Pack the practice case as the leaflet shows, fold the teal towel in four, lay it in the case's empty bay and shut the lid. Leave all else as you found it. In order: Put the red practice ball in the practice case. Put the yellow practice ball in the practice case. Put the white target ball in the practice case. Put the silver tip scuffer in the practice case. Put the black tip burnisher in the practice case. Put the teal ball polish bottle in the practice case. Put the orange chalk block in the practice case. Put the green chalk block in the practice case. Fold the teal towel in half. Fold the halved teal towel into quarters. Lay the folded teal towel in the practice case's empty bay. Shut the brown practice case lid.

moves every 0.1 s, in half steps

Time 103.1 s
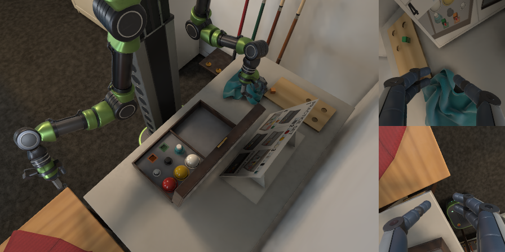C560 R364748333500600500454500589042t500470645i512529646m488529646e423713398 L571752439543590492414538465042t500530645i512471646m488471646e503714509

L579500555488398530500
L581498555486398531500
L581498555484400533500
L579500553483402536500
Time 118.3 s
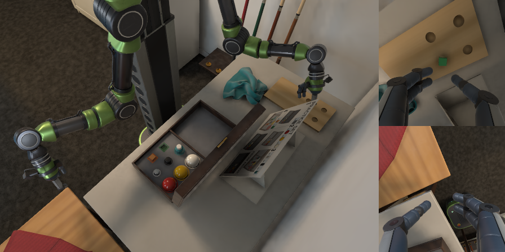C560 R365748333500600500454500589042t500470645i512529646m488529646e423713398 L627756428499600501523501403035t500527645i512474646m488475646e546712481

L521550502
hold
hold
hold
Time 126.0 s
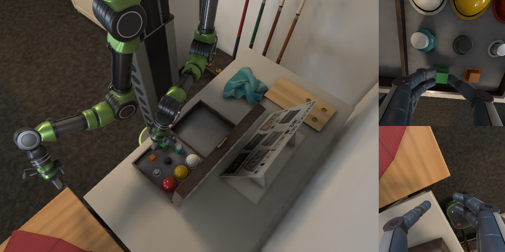C560 R364748333500600500454500589042t500470645i512529646m488529646e423713398 L460765377500600500433500426019t500518645i512482646m488482646e507713469

L500506506501500502500
L500508506
L501508504
L501508502
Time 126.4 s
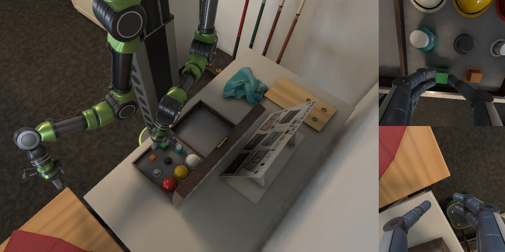C560 R364748333500600500454500589042t500470645i512529646m488529646e423713398 L460766378500600501433500426019t500518645i512482646m488482646e507713470

L501508502
L501512502t500494498m500508497
L501516502
L501514502
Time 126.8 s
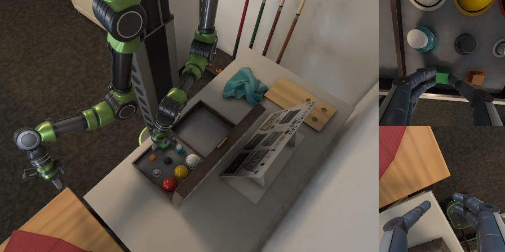C560 R364748333500600500454500589042t500470645i512529646m488529646e423713398 L460768378500600501433500426019t500518645i512482646m488483646e507713470

hold
hold
hold
Lt500495499i500504499m500505498
Lt500498500i500501500m500502500
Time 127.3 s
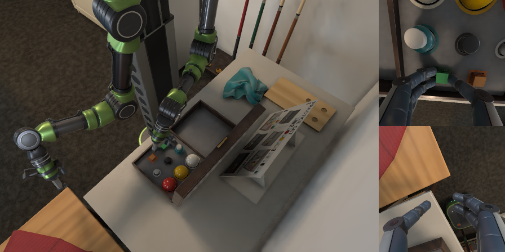C560 R364748333500600500454500589042t500470645i512529646m488529646e423713398 L460769378500600501433500426019t500518645i512482646m488483646e507713470

Lt500501500i500499500m500499500
Lt500502500i500498500m500498500
Lt500503500i500497500m500497500
Lt500504500i500496500m500496500
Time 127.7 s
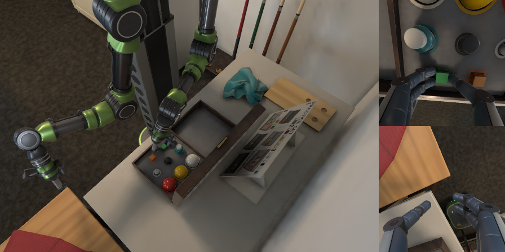C560 R364748333500600500454500589042t500470645i512529646m488529646e423713398 L460769378500600501433500426023t500521645i512480646m488480646e507713470

Li500496500
Lt500503500m500497500
Lt500502500
Lt500502500m500498500
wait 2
L501494502
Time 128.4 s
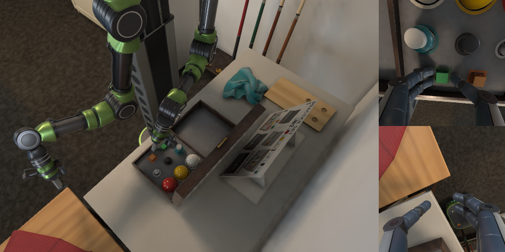C560 R364748333500600500454500589042t500470645i512529646m488529646e423713398 L460769378500600501433500426031t500525645i512477646m488477646e507713470

L501468502m500501500
L501434502t500499500m500499500
L504398501503498503500t500500501
L510376497505498509500i500499500
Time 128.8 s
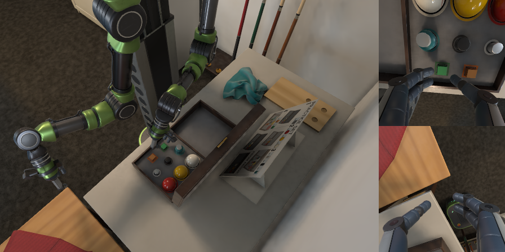C560 R364748333500600500454500589042t500470645i512529646m488529646e423713398 L460759378499600501433500426031t500525645i512477646m488476646e507713470

L517366485507502517500
L522366473504506524500
L521378463495516520500
L516396458483524515500
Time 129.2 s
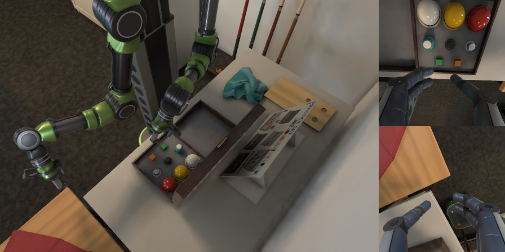C560 R364748333500600500454500589042t500470645i512529646m488529646e423713398 L463738373488599502430493429032t500525646i512476646m488476646e507711464

L506418461474530503500
L499438467468532496500
L491452474468532488500
L486466479471532483500
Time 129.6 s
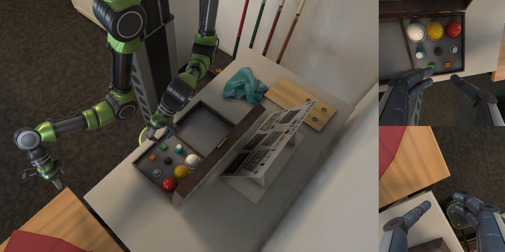C560 R364748333500600500454500589042t500470645i512529646m488529646e423713398 L463728367489599487419484444032t500525646i512476646m488476646e507710460

L481480484477534477500
L478494487486534473500
L473512493500532471500
L470530498513526472500
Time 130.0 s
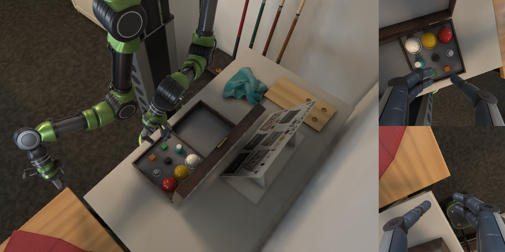C560 R364748333500600500454500589042t500470645i512529646m488529646e423713398 L459728365501598482408493461032t500525646i512476646m488476646e504708457

L467544501521506478500
L468552503523486485500t500501500
L467552501519468495500
L469548500515460502500
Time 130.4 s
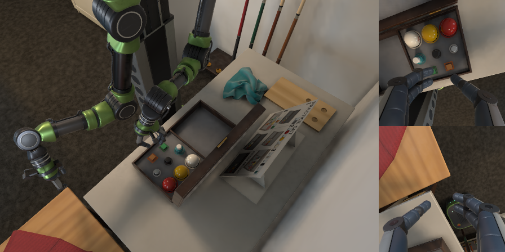C560 R364748333500600500454500589042t500470645i512529646m488529646e423713398 L454736365509599495411506455033t500526646i512476646m488476646e499704452

L468544498508456508500
L468540496505454511500
L469538492502454514500
L469534492500456516500
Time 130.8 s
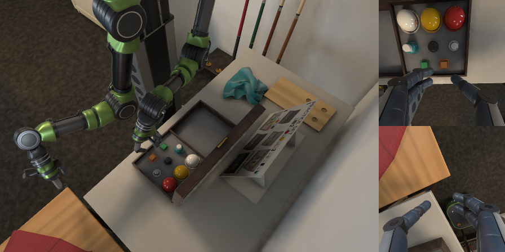C560 R364748333500600500454500589042t500470645i512529646m488529646e423713398 L449743364504600500425503434033t500526646i512476646m488476646e497704452

L476524494499468513500
hold
hold
hold
